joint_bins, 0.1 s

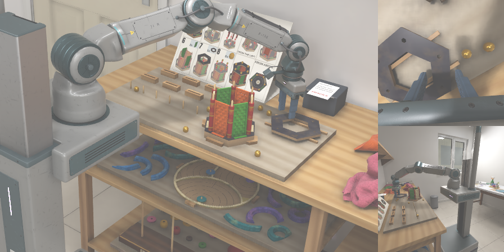R joints 16 76 -38 48 41 66 -17, 660 -350 56, 0 0 -100, 50 87 0, 52. Torso joints 586. Base. Camera -1045 -1118 1027, 72 49 -50, 58 -81 5

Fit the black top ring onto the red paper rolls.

126 131 123 129 135 128 126 120 128 128 128 128
